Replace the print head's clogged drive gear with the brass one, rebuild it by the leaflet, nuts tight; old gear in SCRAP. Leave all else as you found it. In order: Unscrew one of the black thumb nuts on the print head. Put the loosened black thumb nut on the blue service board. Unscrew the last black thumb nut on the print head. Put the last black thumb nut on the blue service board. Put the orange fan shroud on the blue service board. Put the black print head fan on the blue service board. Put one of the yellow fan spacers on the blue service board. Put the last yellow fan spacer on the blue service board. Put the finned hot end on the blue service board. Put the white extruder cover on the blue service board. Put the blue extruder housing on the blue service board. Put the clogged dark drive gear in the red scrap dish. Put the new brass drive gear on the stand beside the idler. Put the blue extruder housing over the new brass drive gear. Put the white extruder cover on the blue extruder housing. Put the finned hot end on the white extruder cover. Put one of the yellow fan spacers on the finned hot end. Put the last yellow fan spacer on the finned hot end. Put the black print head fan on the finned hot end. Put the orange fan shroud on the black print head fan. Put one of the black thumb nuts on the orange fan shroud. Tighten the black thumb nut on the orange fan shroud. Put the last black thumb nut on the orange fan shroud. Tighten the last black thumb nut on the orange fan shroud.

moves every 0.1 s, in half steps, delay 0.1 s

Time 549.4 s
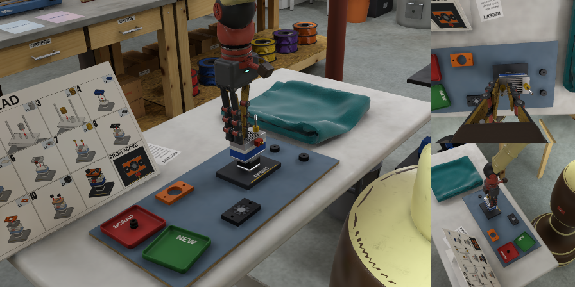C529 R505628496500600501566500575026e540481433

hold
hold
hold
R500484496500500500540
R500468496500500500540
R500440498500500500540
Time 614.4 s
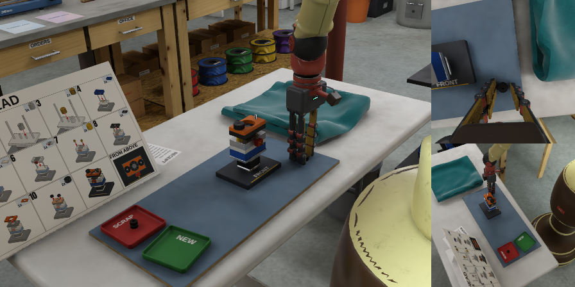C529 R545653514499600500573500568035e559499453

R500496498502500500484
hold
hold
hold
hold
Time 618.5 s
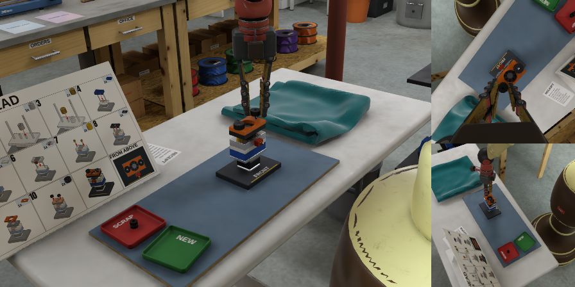C529 R515617507500600501400500496023e547478435

R500494498
R502482498
R502480498
hold
R500496496
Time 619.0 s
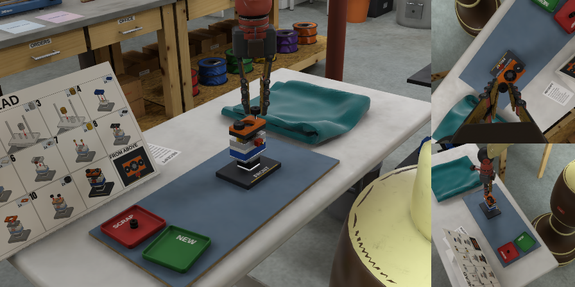C529 R516616507500600501400500496023e547477434

hold
hold
hold
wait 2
R500498498
R500500498
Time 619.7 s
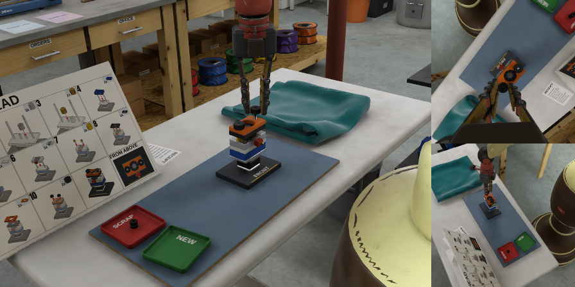C529 R516616507500600501400500496023e547477434

R500502498
R500504498
R500506498
R500506496
hold
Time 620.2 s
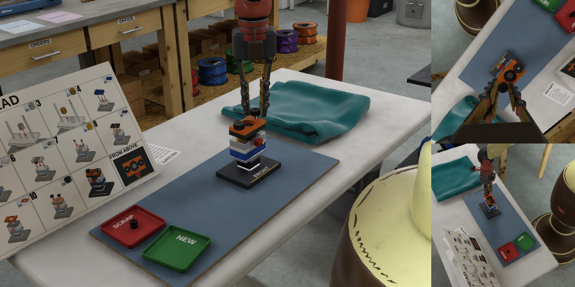C529 R515617507500600501400500496023e547478435

R500502496500500502500
hold
hold
R500498498
R500496498
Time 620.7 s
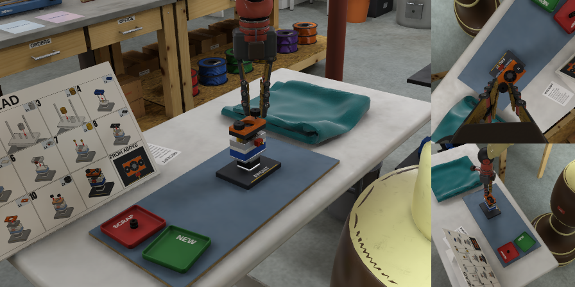C529 R515617507499600500400499496023e547478435

R500494498
R500494498502500500500
hold
R500494498
hold
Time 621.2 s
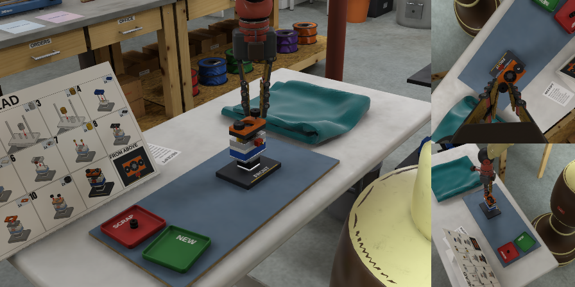C529 R515617507499600501400499496023e547478435

R500498498
R500502498
R500506498
R500506498
R500504498
R500504498
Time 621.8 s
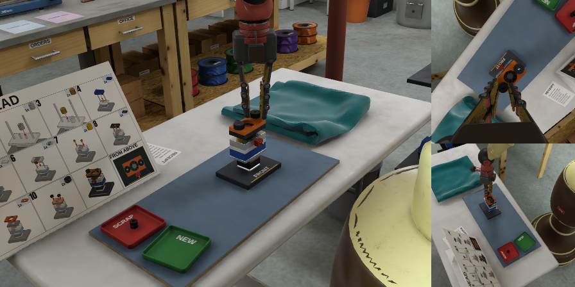C529 R515619507499600501400499496023e547479435

R500504498
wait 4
R500504496
hold
R502502494
R502504496
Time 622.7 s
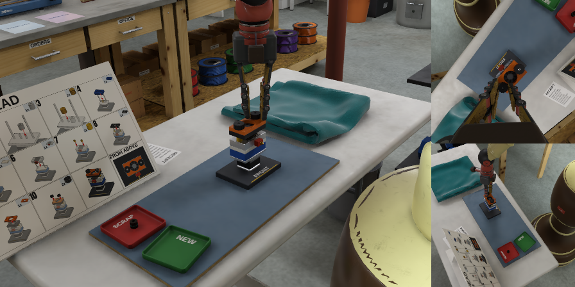C529 R515619507499600501400500496023e547479435

R500504496500502500500
R502504496
R502504494
hold
R500504494
R498504494
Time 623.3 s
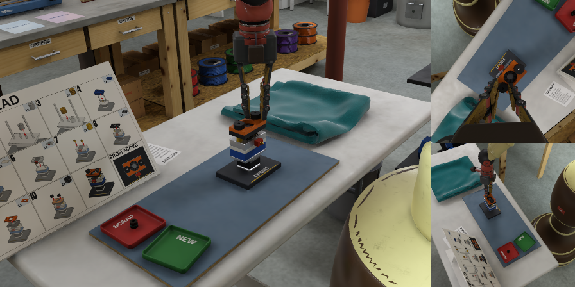C529 R515619507499600501400499497023e547479435

R498504496
R500504496
R500504498
hold
R500504500
R502504498
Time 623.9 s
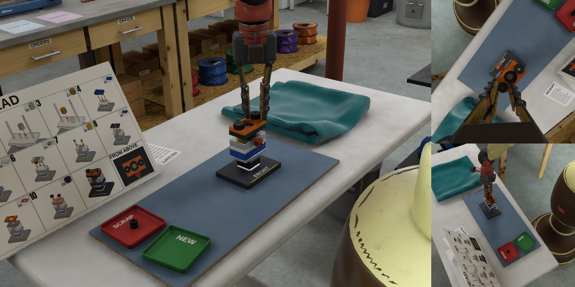C529 R515619507500600501400500497023e546479436

R504504498
hold
hold
R506502496
R506502494
R504504494
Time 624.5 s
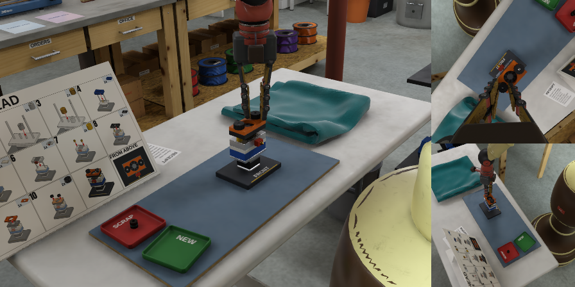C529 R515619507499600501400499497023e547478435

R504504492
R505504490
hold
R501506490
hold
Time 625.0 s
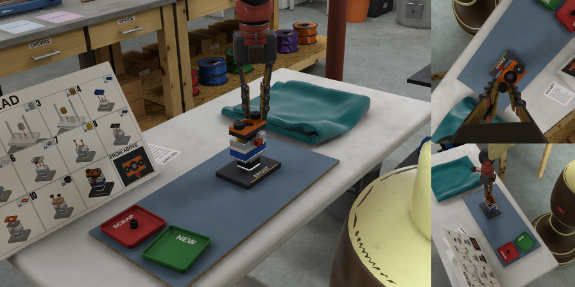C529 R515619507499600502400499497023e547478435

hold
R499506490
R497506492
hold
R496506494
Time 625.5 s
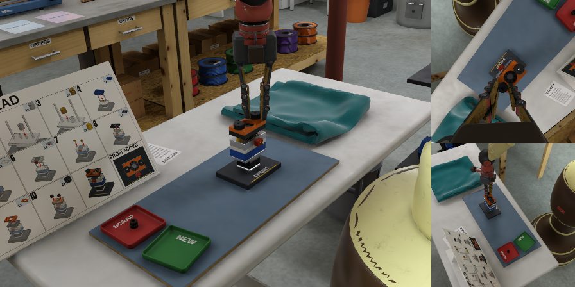C529 R515619507500600502400500497023e546478435

R496506496
R494506498
hold
R496504500
R500504500
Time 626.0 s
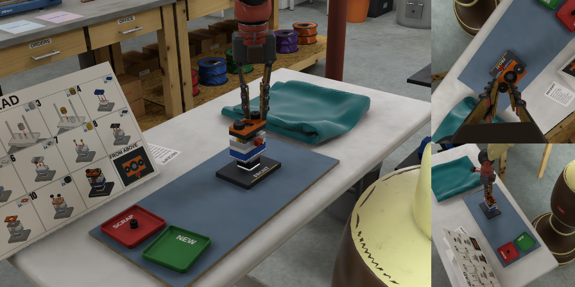C529 R515619507500600501400500497023e546479436

R502504498
R506502498
R506502496
R508502495
hold
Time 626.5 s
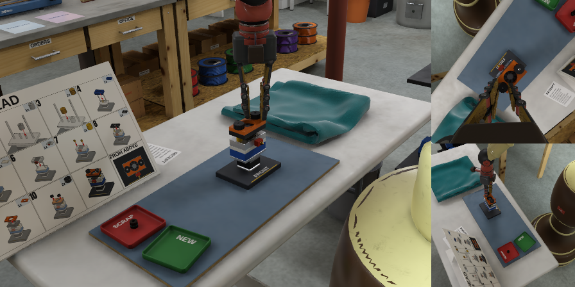C529 R515619507500600501400500497023e547479435

R506504492
hold
R508504495
R510504495
R512506493
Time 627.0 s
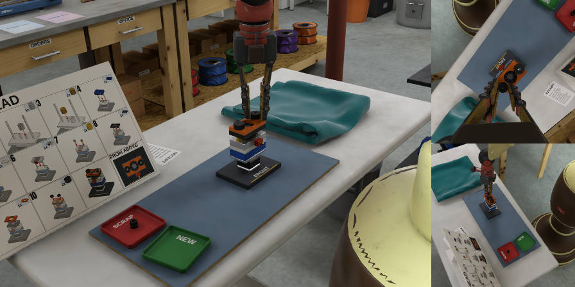C529 R515619507499600501400499497023e547478435

R502496498500500500500
hold
hold
hold
hold
R502496498500528500500
